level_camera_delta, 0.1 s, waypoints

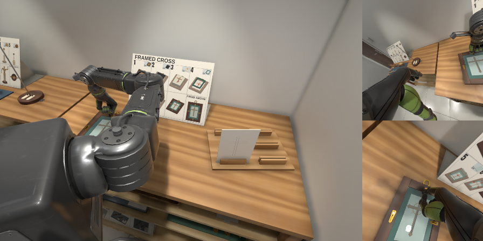R -372 569 690, -23 88 -42, 41 48 78, 0, tips 33 78 94, 29 110 121, 5 40 64, -10 37 59, -21 37 55. L -602 317 484, 0 100 0, 31 0 -95, 96, tips 15 12 123, 21 -106 124, 4 -106 125, -13 -107 122, -28 -104 102. Base. Camera 630, 0 65 76, 100 0 0

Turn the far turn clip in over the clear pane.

R502500499500500500500t500500500i499499501m500500500r500500500l500500500 L500500500500500500500 B500500500
